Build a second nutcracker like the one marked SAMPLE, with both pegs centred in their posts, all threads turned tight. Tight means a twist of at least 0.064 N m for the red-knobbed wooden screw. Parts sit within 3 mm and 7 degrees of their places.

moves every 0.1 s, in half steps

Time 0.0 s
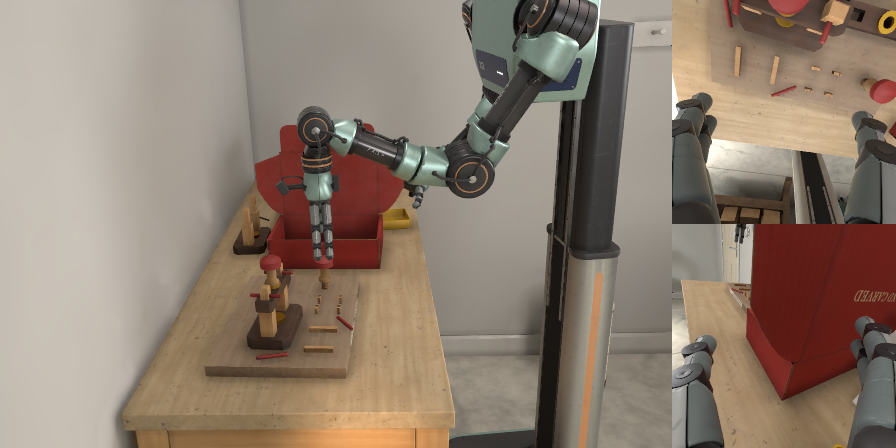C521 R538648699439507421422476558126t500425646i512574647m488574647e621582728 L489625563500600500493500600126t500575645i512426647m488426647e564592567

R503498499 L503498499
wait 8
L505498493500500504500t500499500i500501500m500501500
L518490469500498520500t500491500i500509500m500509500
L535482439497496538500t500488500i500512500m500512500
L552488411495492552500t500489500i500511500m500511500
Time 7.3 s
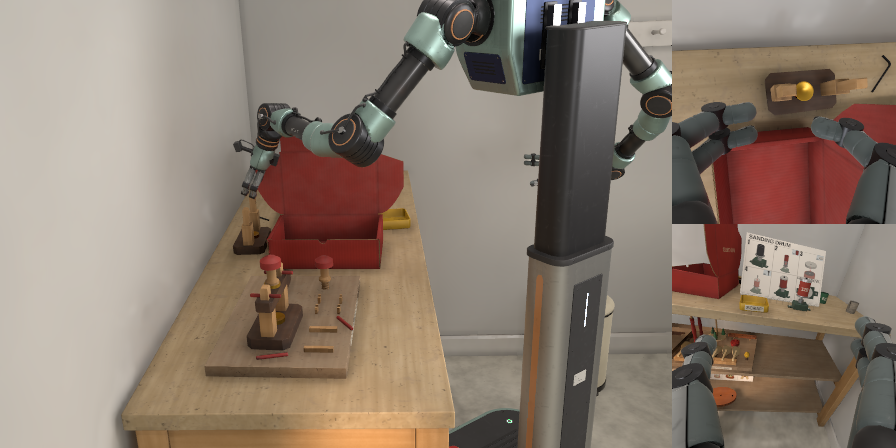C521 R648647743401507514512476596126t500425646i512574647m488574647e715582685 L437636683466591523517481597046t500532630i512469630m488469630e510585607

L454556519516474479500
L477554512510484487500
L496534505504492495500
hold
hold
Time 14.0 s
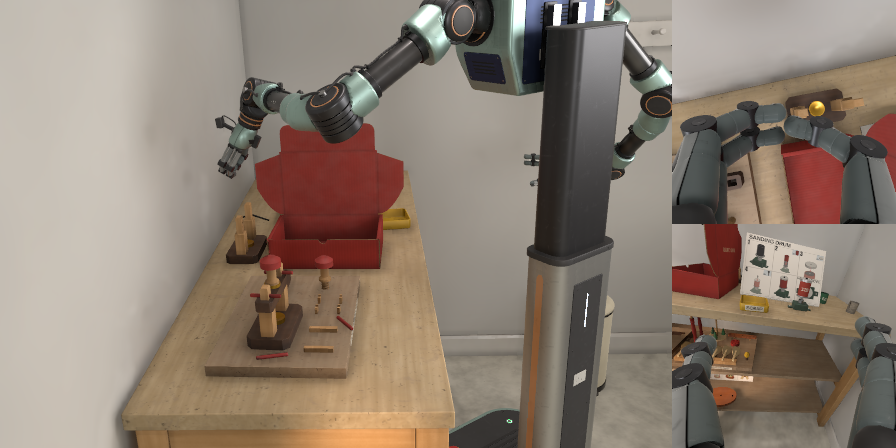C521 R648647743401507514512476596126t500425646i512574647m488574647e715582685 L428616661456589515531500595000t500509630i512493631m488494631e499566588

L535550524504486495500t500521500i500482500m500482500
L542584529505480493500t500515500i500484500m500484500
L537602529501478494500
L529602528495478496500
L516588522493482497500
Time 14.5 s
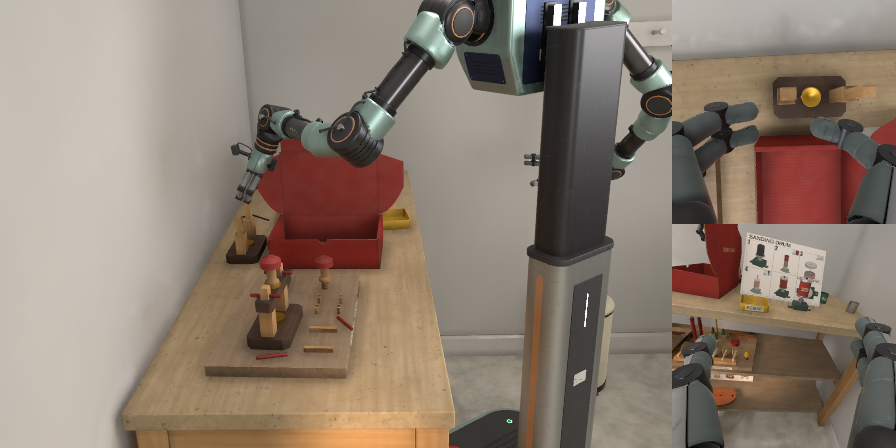C521 R648647743401507514512476596126t500425646i512574647m488574647e715582685 L437638669459591509515497599045t500532630i512470631m488470631e511584602

L503570512495488498500
L496542505
L498518499
hold
hold
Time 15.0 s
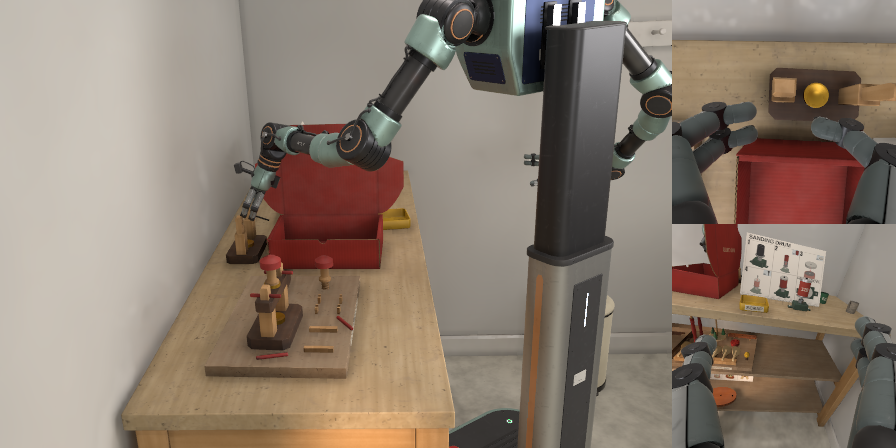C521 R648647743401507514512476596126t500425646i512574647m488574647e715582685 L437648671460591504509500600046t500532630i512469631m488469631e514589610

L487524499500498500500
L476552500
L471564501
L473560501499500502500
L478550499
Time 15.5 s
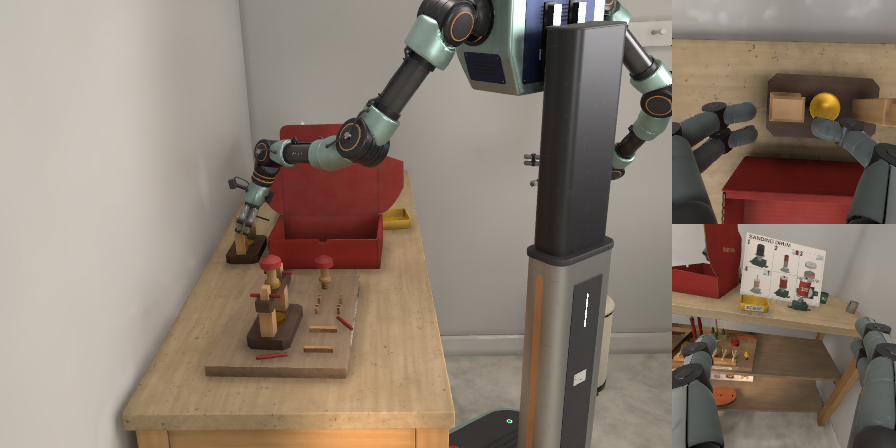C521 R648647743401507514512476596126t500425646i512574647m488574647e715582685 L432660671460592503508500600046t500532630i512469631m488469631e514589618

L485534500
L490522498
L495516498
L498508499
L500502500
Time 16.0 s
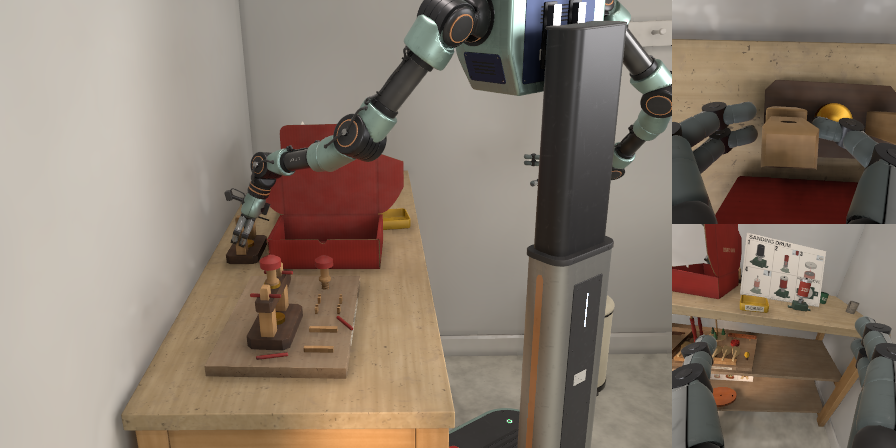C521 R648647743401507514512476596126t500425646i512574647m488574647e715582685 L429667671459591503509500600046t500532630i512469631m488469631e513587624

hold
hold
Lt500498500i500504500m500504500
Lt500497500i500505500m500505500
Lt500496500i500505500m500505500
Lt500494500i500505500m500505500
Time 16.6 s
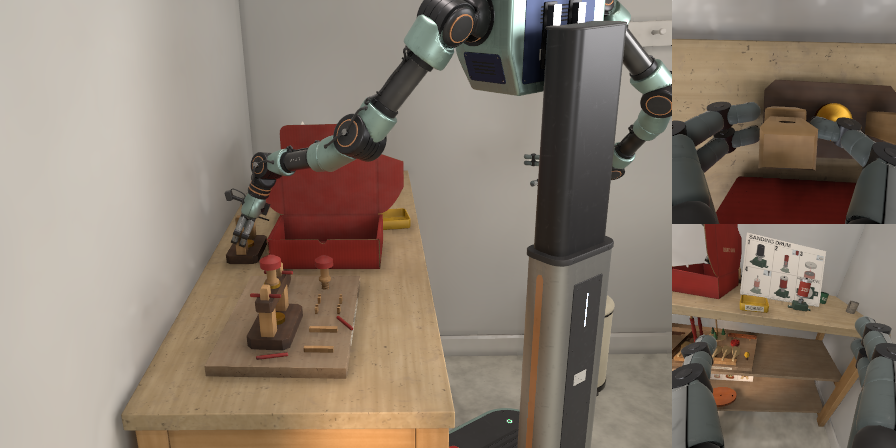C521 R648647743401507514512476596126t500425646i512574647m488574647e715582685 L429667671459591503509500600039t500530630i512473631m488473631e513587624

Li500505500m500505500
Li500505500m500505500
Lt500497500i500505500m500505500
Li500505500m500505500
Lt500497500i500501500m500500499
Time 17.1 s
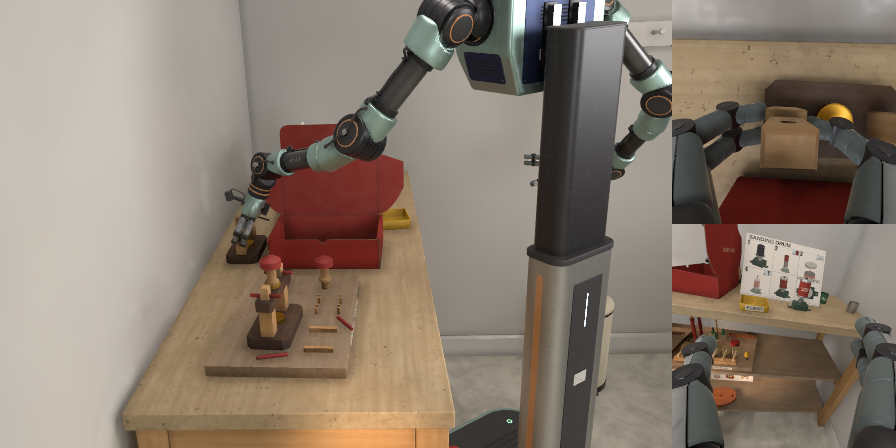C521 R648647743401507514512476596126t500425646i512574647m488574647e715582685 L429667671459591503509500600028t500524630i512480631m488480631e513587624

Lt500498499i500503499m500503499
Lt500492495i500508496m500508496
Lt500486492i500513493m500514494
Lt500484491i500515493m500514493
L501492498t500483491i500515493m500515493
L501488498i500515493
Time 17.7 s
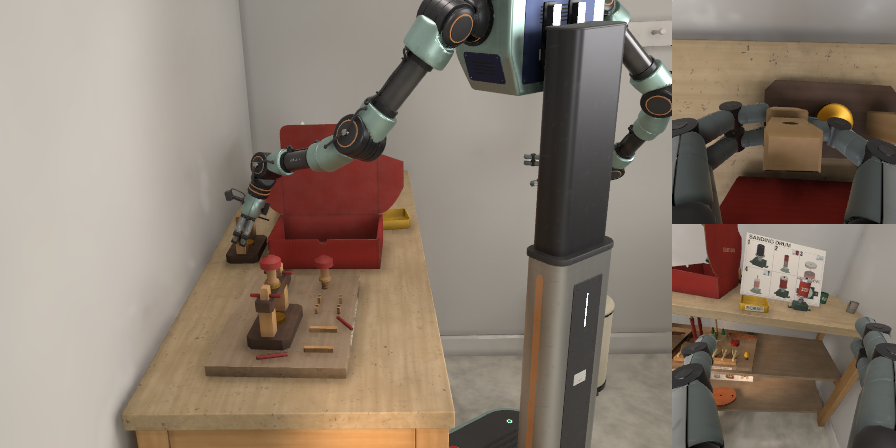C521 R648647743401507514512476596126t500425646i512574647m488574647e715582685 L429667671459591503509500600024t500522629i512481630m488481630e513588624

L500484496
L501478494
L499474487
L499472478
L497472466
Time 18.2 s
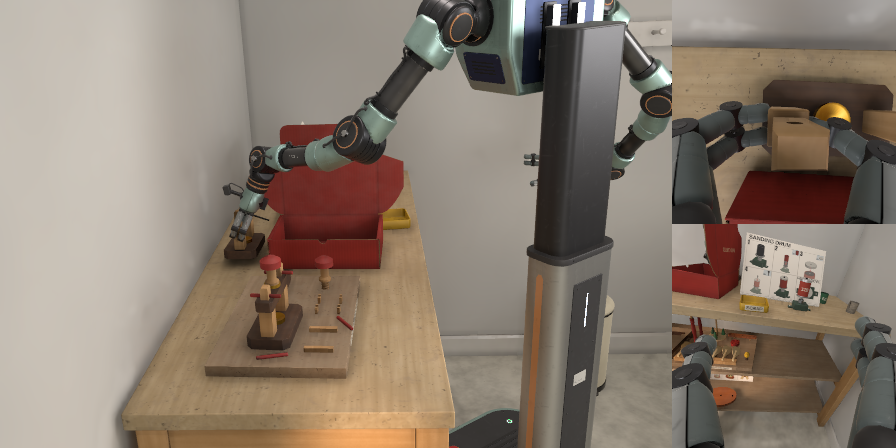C521 R648647743401507514512476596126t500425646i512574647m488574647e715582685 L428662668459591503508501600024t500523630i512482630m488481630e512588619

L499472462
L500480474
hold
hold
hold
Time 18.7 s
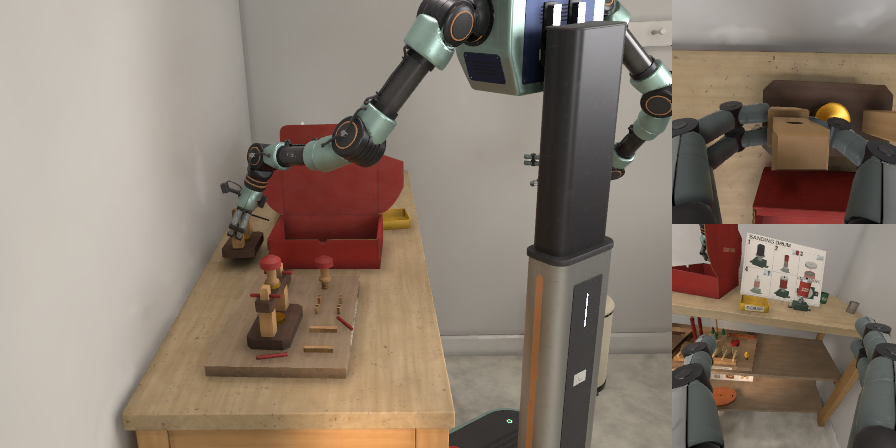C521 R648647743401507514512476596126t500425646i512574647m488574647e715582685 L428659664459591503509501600024t500523630i512482630m488481630e512587613

hold
hold
L503494499
L503494499503500499500
hold
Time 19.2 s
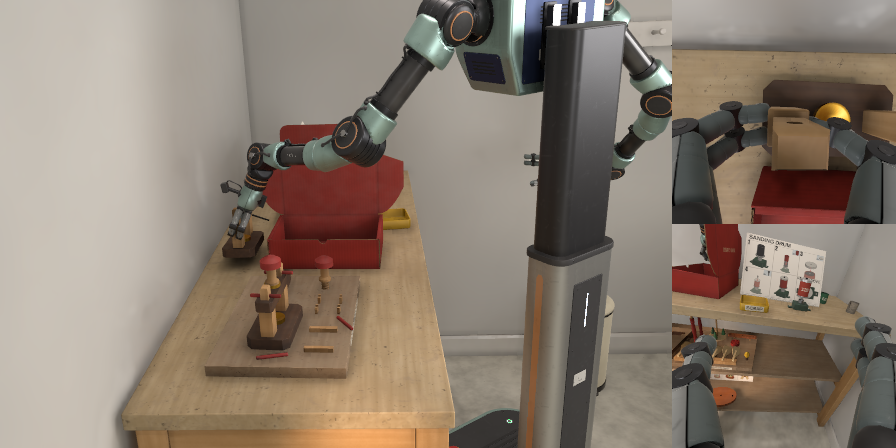C521 R648647743401507514512476596126t500425646i512574647m488574647e715582685 L428659664460591503509500600024t500523630i512482630m488481630e512587613

hold
hold
L496478479501502503500t500482489i500514494m500514494
L491456457500502504500
L484428436498506510500
L485408434495510515500
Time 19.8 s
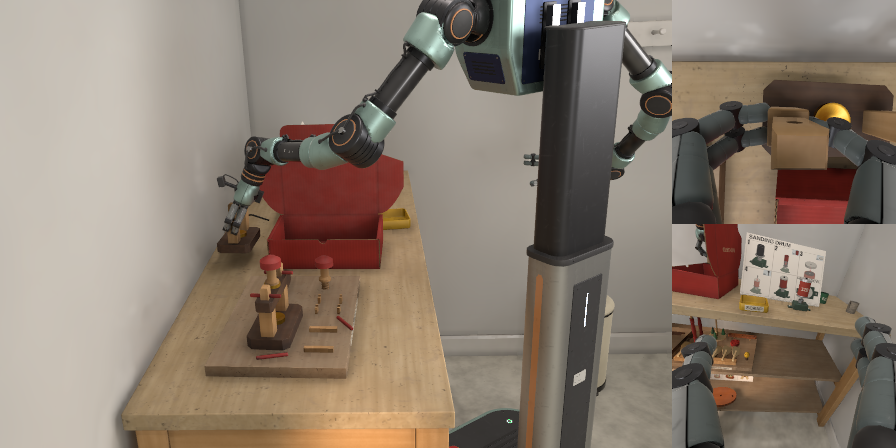C521 R648647743401507514512476596126t500425646i512574647m488574647e715582685 L426651657456590503511502599024t500523630i512482630m488481630e510584602

L502390446495518517500
L530388467495524517500
L569406493494528513500
L599434513497530507500
L617466521499528502500
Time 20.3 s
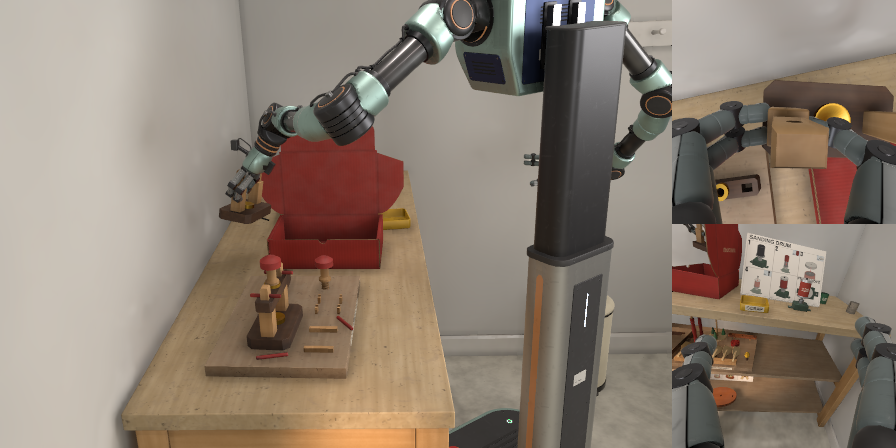C521 R648647743401507514512476596126t500425646i512574647m488574647e715582685 L436627650445583509531510595024t500523630i512482630m488481630e503561576

L627488519499524497500
L630506513501520492500
L625514504505516489500
L628520497506514487500
L624520491504512486500
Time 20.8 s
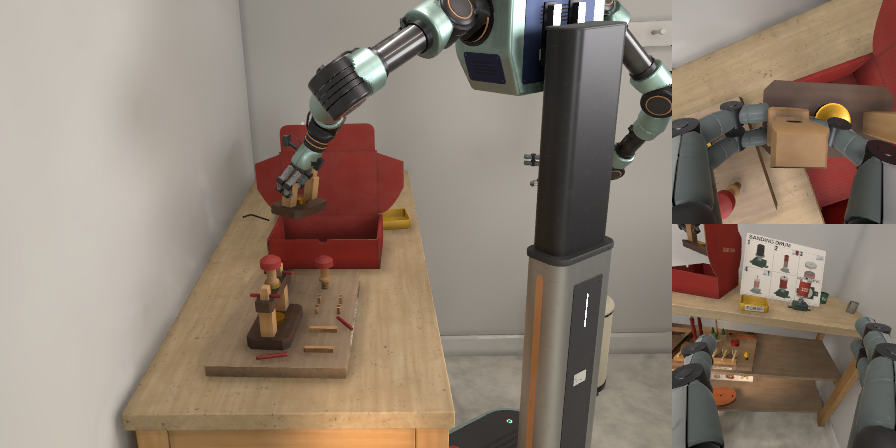C521 R648647743401507514512476596126t500425646i512574647m488574647e715582685 L470629653452586519548507588024t500523630i512482631m488481630e503550568

L626522485505508483500
L624518482505504483500
L615514481505502483500
L595508483506500485500
L558502488505500489500
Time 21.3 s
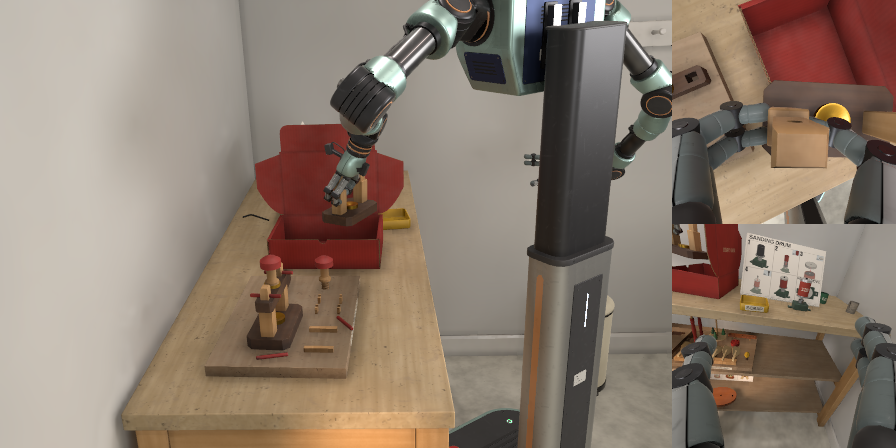C521 R648647743401507514512476596126t500425646i512574647m488574647e715582685 L500633649465590524552497586024t500523630i512482631m488481630e514555560

L521500496
hold
hold
hold
hold
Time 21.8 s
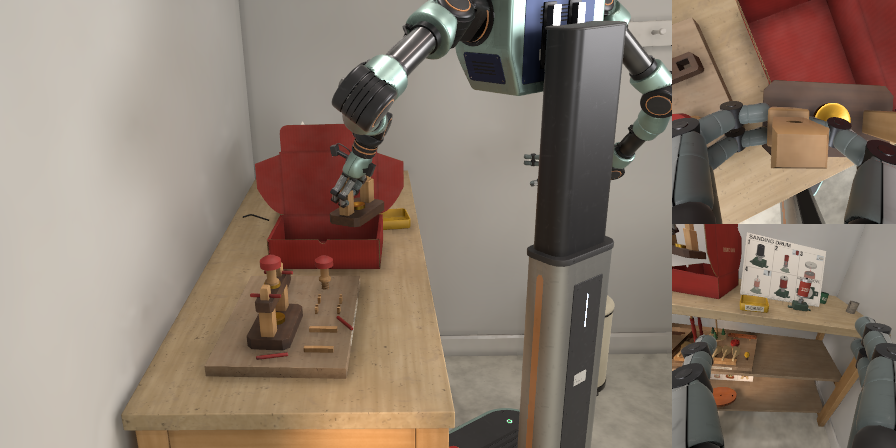C521 R648647743401507514512476596126t500425646i512574647m488574647e715582685 L502634648467591525552495586024t500523630i512482631m488481630e514554559

L504498500
L504500502
hold
hold
hold
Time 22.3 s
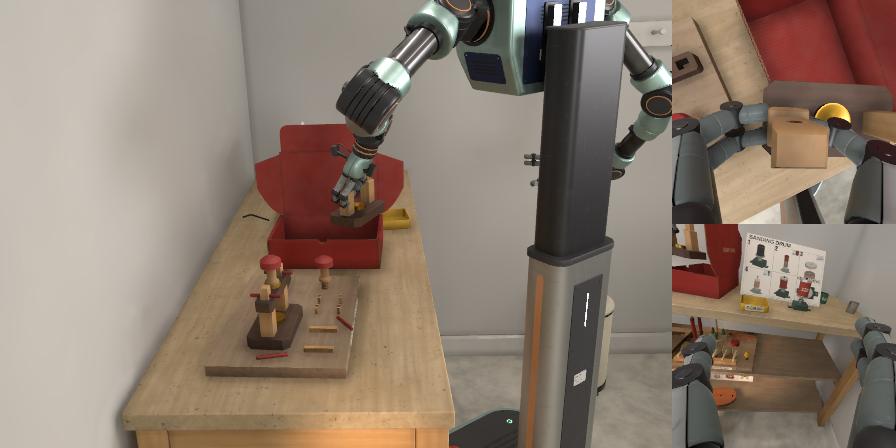C521 R648647743401507514512476596126t500425646i512574647m488574647e715582685 L502634648467591525552495586024t500523630i512482631m488481630e515555559

B497501499
B487505497
B473511494
L506496492 B460517491
B451521489
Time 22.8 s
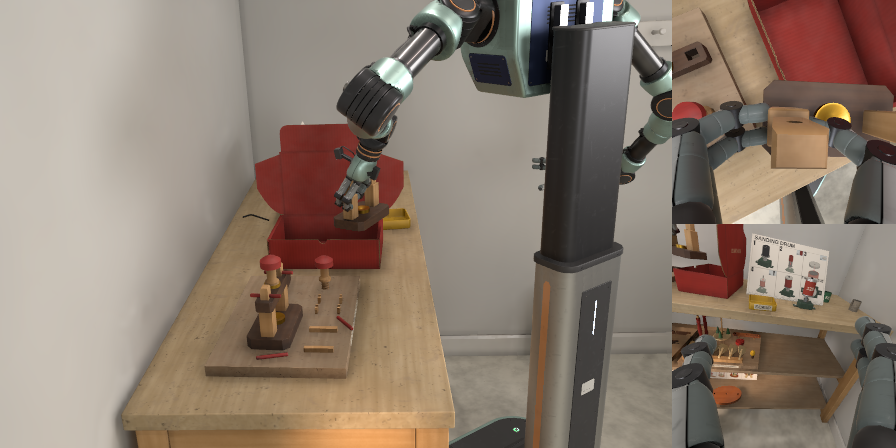C521 R653648730402507516514477596126t500425646i512574647m488574647e718582673 L505634639468591525553496585024t500523630i512482631m488481630e516555550

B446524488
B445524487
B447523487
Lt500482488m500514495 B455519489
B466514492
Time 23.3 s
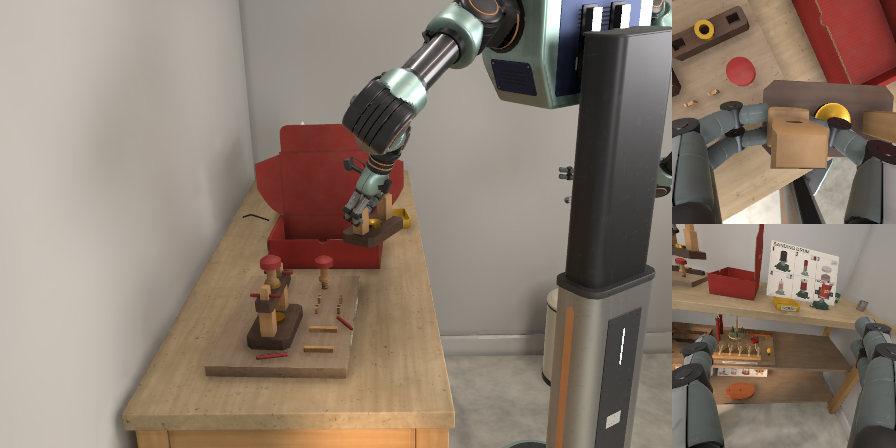C521 R662647698402507520518476595126t500425646i512574647m488574647e724582640 L510634613469591527557495582024t500523630i512482631m488481631e518556525

B479509495
B491505500
B494508513
B487517530
B478527548
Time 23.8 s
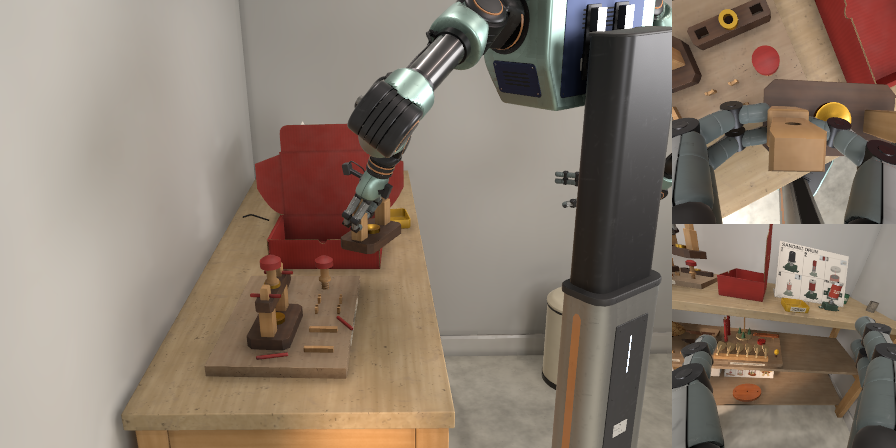C521 R655649694401507515513477596126t500425646i512574647m488574647e722582633 L508634602467591524553496585024t500523630i512482631m488481631e519556512

B471534558
B468538563
B468537561
B474530552
B483520536
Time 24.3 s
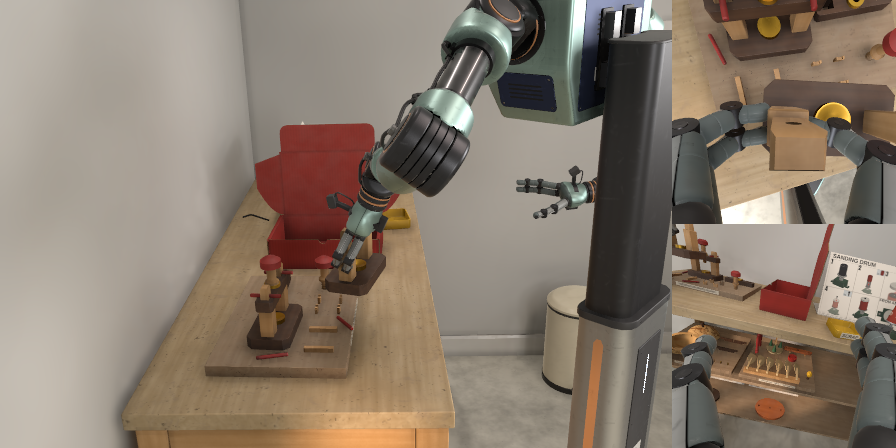C521 R626646670400507495493475597126t500425646i512574647m488574647e704582629 L501634549463591519534494594024t500523630i512482631m488481631e531555469

B493509516
hold
hold
hold
hold
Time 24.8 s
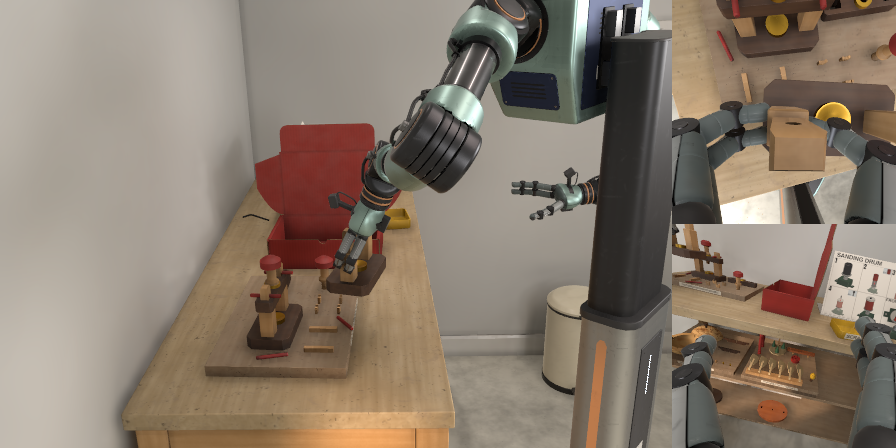C521 R625648673400507493492477597126t500425646i512574647m488574647e702582629 L502634550463591517533495594024t500523630i512482631m488481631e533556464

hold
hold
hold
hold
hold
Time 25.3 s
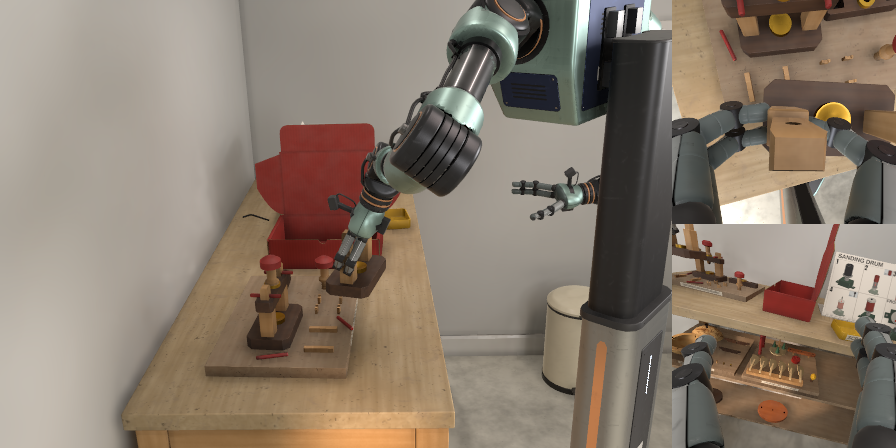C521 R624647671400507493492476597126t500425646i512574647m488574647e702582629 L502634549463591518533495594024t500523630i512482631m488481631e533556464

hold
L519502495499500497500
L541512492496500494500
L552530490496498494500
L553544495497498497500
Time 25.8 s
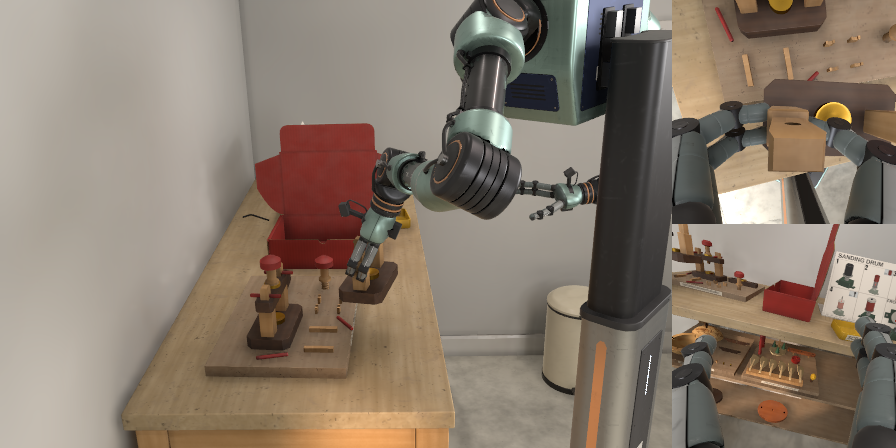C521 R624647671400507493492476597126t500425646i512574647m488574647e702582629 L509639547466593514532497595024t500522630i512482631m488481631e547565464

L553560495
L553572495502500501500
L545578491504500502500
L528566495505502502500
L512544497505500502500
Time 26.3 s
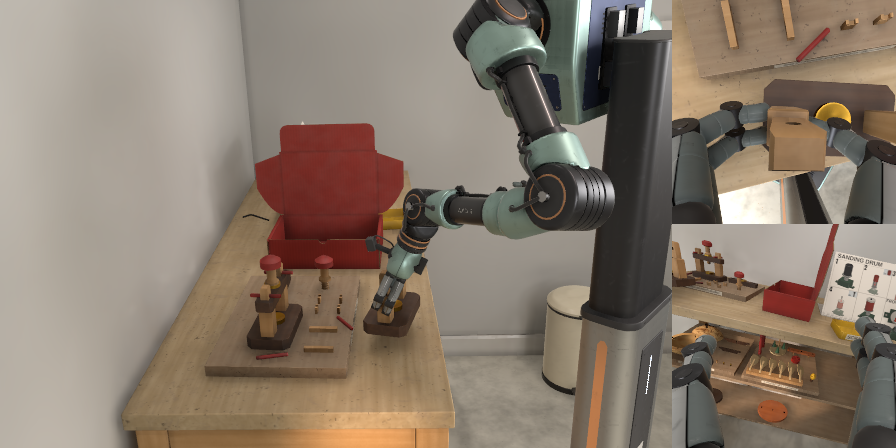C521 R625647672400507493492476597126t500425646i512574647m488574647e702582629 L520657546464592516532497595024t500522630i512482631m488481631e582578474

L503520497
hold
hold
hold
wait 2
L498496499
